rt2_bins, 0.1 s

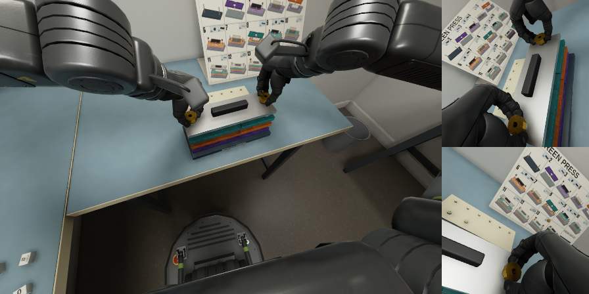R 459 -212 123, 0 0 -100, 100 -1 0, 23, tips 14 28 124, 23 66 125, 5 65 125, -10 41 57, -21 41 52. L 423 -5 120, -1 1 -100, -79 62 1, 23, tips 16 -28 124, 24 -65 125, 6 -66 125, -9 -41 57, -21 -41 52. Base. Camera 178 -18 401, 47 -13 -87, -20 -98 4

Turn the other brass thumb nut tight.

0 128 128 128 128 128 96 229 127 123 129 128 131 129 128 130 129 128 128 128 128 128 129 128 128 128 128 129 98 230 128 132 129 128 126 128 128 126 128 128 128 128 128 129 129 128 128 128
